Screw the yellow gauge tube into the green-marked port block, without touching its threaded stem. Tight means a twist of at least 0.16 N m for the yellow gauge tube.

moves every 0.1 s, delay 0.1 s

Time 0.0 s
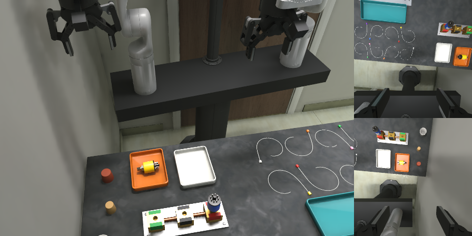C545 R449586394500600500403500475085e462506471 L552595399500600500403500475085e594526465

hold
L507500502
R500500500500500500471 L517500505
L533499510
L546499515
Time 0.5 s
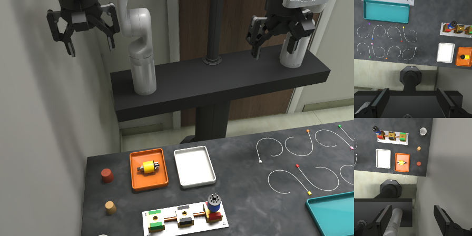C545 R449586393500600500403500475072e462506471 L558595401500600500403500475085e596524467

L559499518
L566499521
L566499522
L561499520
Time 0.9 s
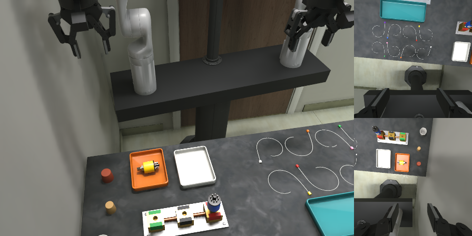C545 R449586394500600500403500475056e462506471 L584595410500600500403500475085e611514481

L549500516
L535500511
L519499506
hold
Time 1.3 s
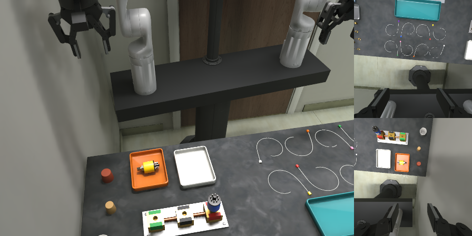C545 R449586394500600500403500475056e462506471 L602595416499600500403499475085e620509492

L501500500
hold
hold
hold
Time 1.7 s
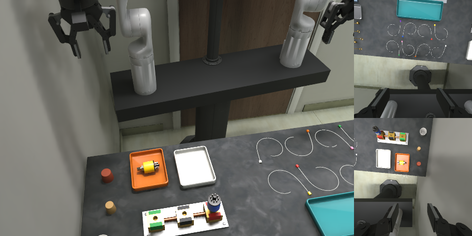C545 R449586394500600500403500475056e462506471 L604595416500600500403500475085e620509493

hold
R500501499
R502505497501498500500
R503510495502496501500
R505514492502495501500
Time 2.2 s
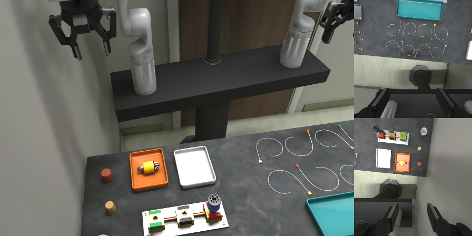C545 R449587393500600501404500473056e462506470 L603595416500600500403500475085e620509493

R507518489503493501500
R509522487504492502500e509503477
R510526487504490503500e513504475
R511530486504488503500e515506473
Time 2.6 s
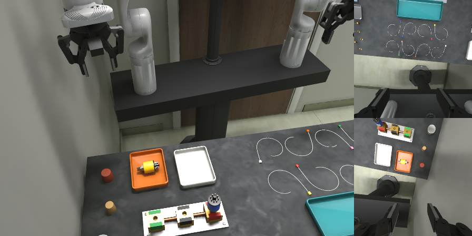C545 R453596388497600506407499463056e465507462 L603595416500600500403500475085e620509493

R513534485505487504500e519507470
R515537486505486505500e523510469
R516538488505485506500e527511471
R516540489506483507500e532514471
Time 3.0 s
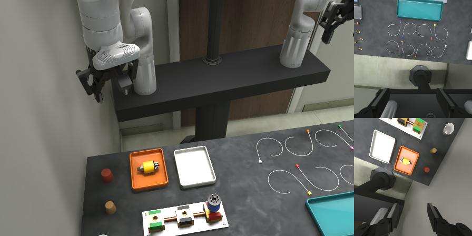C545 R459611382489599512417497444056e473510449 L603595416500600500403500475085e620509493

R516541491506482508500e537517473
R515540492505482508500e541519477
R515539493505481509500e545521481
R514538495505480510500e548524485
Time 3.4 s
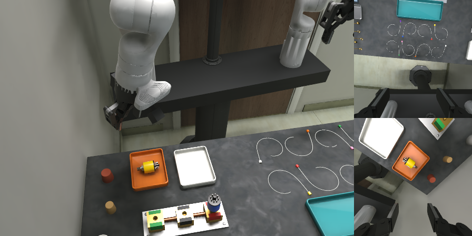C545 R466629378473595516436495423056e489518437 L603595416500600500403500475085e620509493

R513535496505480510500e550526491
R511531496505480511500e551528496
R510527496504480511500e551530501
R509524496504480511500e550530507
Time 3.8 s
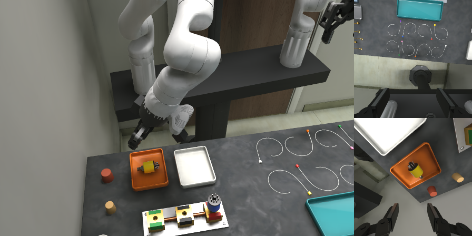C545 R471644376454588512463494407056e511529432 L603595416500600500403500475085e620509493

R508520496503480512500e547530511
R508516495503481512500e545530515
R507512495502483511500e541530518
R506509494502484510500e536528519
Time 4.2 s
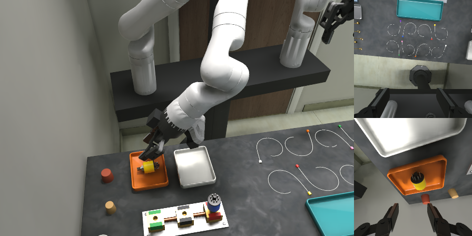C545 R474652374438578501493495400056e531543436 L603595416500600500403500475085e620509493

R507506495502485509500e532526520
R507504495501487509500e527524520
R506502495500489508500e522521519
R506501496500490506500e518518516
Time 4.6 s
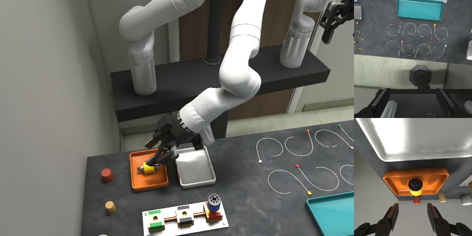C545 R477655372429569488515498401056e545555444 L603595416500600500403500475085e620509493

R504501497501493505500e513514513
R504501498501495504500e509510509
R501500498500497502500e505506506
hold
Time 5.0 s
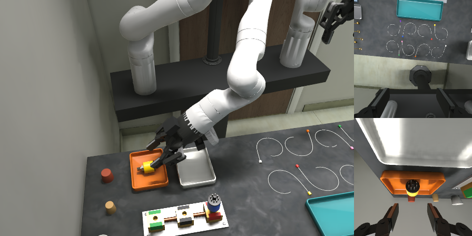C545 R479655370426564481525500403056e551561450 L603595416500600500403500475085e620509493

hold
hold
R499505500500501500500
R498510500500502500500
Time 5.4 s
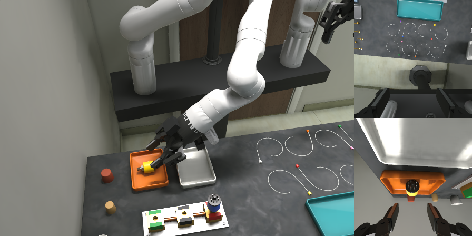C545 R479655370426564481525500403056e552561451 L603595416500600500403500475085e620509493

R495516500500502500500 L500500500
R494518500500502500500
R494517500
R495514499
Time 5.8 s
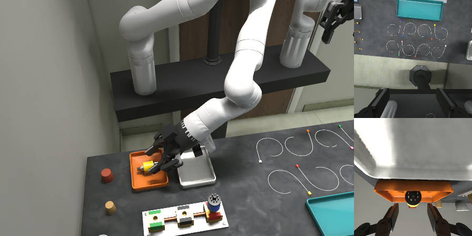C545 R477662370425564483522500402056e553566447 L603595416500600500403500475085e620509493

R495511499
R497507499
R499503500
R500501500
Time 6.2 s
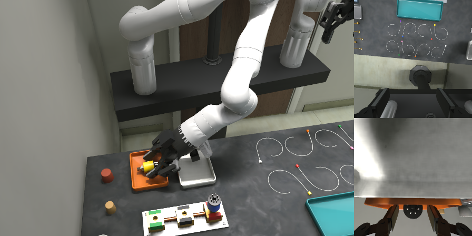C545 R475666370425564483522500402056e554570445 L603595416500600500403500475085e620509493

hold
R500500500500500500466
R500500500
hold
hold
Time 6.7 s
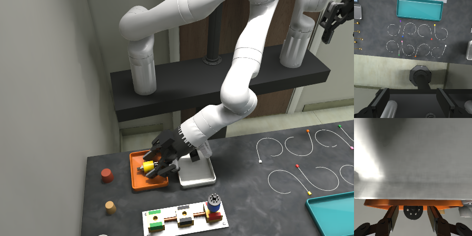C545 R475666370425564484522500402053e554570445 L603595416500600500403500475085e620509493

hold
hold
hold
hold
R500490499
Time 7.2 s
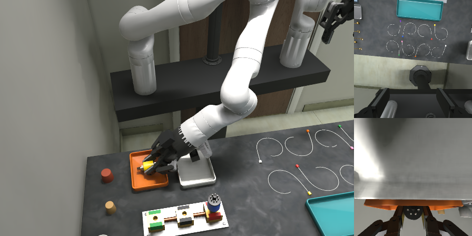C545 R475666370425564484522500402031e554570445 L603595416500600500403500475085e620509493

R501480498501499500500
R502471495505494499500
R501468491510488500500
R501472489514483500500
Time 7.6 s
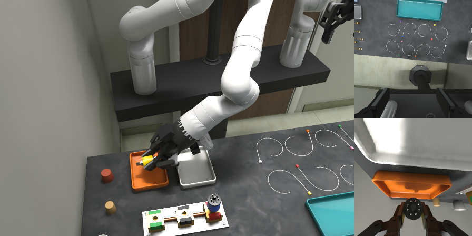C545 R476657368427566482528505404031e551563446 L603595416500600500403500475085e620509493

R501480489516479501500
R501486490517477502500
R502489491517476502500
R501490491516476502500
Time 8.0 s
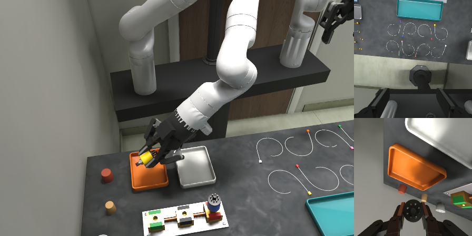C545 R476649364432569476556529423031e541548446 L603595416500600500403500475085e620509493

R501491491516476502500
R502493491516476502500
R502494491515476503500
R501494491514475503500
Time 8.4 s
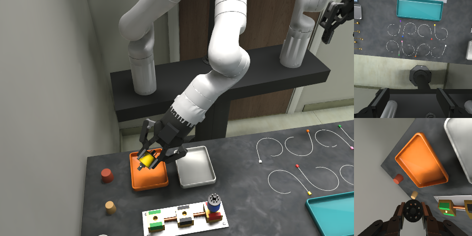C545 R477645360439574470577547458031e530537444 L603595416500600500403500475085e620509493

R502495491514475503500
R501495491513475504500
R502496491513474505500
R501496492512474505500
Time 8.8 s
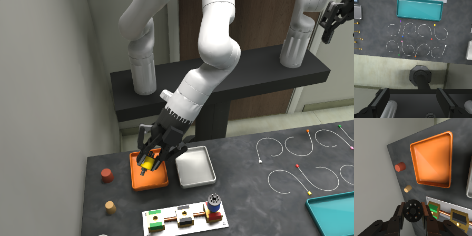C545 R478643356447577464582557500031e519529443 L603595416500600500403500475085e620509493

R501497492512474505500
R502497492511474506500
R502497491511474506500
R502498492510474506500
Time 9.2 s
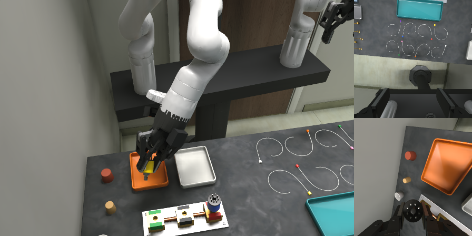C545 R479642352455579458568561542031e509524441 L603595416500600500403500475085e620509493

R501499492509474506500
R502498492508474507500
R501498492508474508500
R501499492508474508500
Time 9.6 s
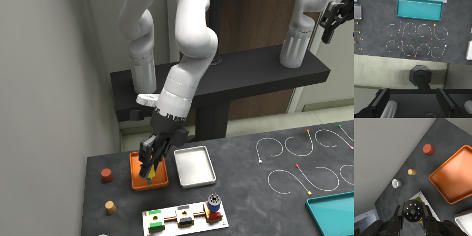C545 R479641348464581453537559572031e500520440 L603595416500600500403500475085e620509493

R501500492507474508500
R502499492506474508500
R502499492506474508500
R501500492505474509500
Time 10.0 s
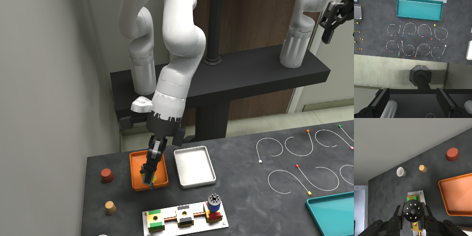C545 R480641345473581449497553585031e492518438 L603595416500600500403500475085e620509493

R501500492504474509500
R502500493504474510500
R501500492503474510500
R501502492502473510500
